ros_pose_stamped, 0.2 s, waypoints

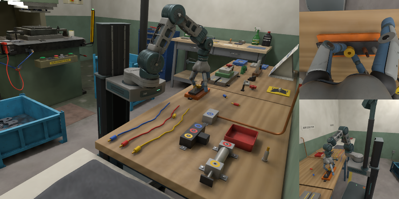R 314 322 62, 0 1 -100, 56 83 0, 28, tips 0 -23 157, 112 0 148, 0 23 157, -113 0 147. Base. Camera 1023 -812 492, -66 65 -39, 68 73 5
pose: {position: {x: 0.3143, y: 0.3216, z: 0.0624}, orientation: {x: -0.292, y: -0.956, z: -0.003, w: 0.000}}
gripper: {position: 0.0276}
thumb: {thumb_x: 0.0000, thumb_y: -0.0232, thumb_z: 0.1570}
index: {index_x: 0.1116, index_y: 0.0000, index_z: 0.1478}
middle: {middle_x: 0.0000, middle_y: 0.0234, middle_z: 0.1574}
ring: {ring_x: -0.1129, ring_y: 0.0000, ring_z: 0.1474}
base: {forward: 0.0000, left: 0.0000, turn_left: 0.000}

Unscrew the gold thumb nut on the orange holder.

pose: {position: {x: 0.3135, y: 0.3212, z: 0.0622}, orientation: {x: -0.152, y: -0.988, z: -0.002, w: 0.001}}
gripper: {position: 0.0126}
thumb: {thumb_x: 0.0000, thumb_y: -0.0212, thumb_z: 0.1560}
index: {index_x: 0.1126, index_y: 0.0000, index_z: 0.1468}
middle: {middle_x: 0.0000, middle_y: 0.0204, middle_z: 0.1564}
ring: {ring_x: -0.1139, ring_y: 0.0000, ring_z: 0.1464}
base: {forward: 0.0002, left: 0.0000, turn_left: 0.000}
